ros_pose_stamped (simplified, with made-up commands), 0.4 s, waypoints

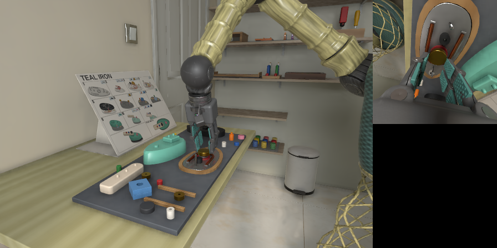R 692 -100 63, -17 -26 -95, 85 -52 -1, 37. Camera 830 582 306, -11 -96 -25, -99 12 0
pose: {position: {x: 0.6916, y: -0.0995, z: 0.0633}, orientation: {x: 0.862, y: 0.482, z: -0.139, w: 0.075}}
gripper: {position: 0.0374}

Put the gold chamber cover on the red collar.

pose: {position: {x: 0.6928, y: -0.0998, z: 0.0571}, orientation: {x: 0.864, y: 0.480, z: -0.135, w: 0.074}}
gripper: {position: 0.0327}
